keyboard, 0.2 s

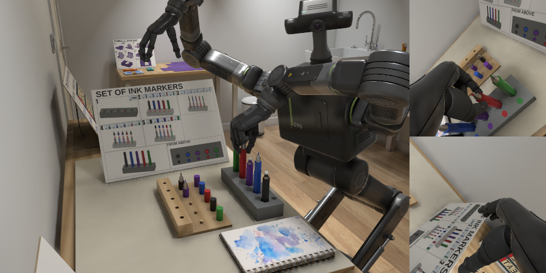R -139 164 1188, 0 100 0, -81 0 -58, 96, tips 15 -12 123, 21 106 124, 4 106 125, -13 107 122, -28 104 102. L 105 398 955, 0 100 0, 99 0 13, 4, tips 16 -33 124, 16 -59 126, 6 -45 63, -10 -43 56, -22 -42 51. Base. Camera 536, -1 35 94, 100 2 0

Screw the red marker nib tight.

L> e19 x4
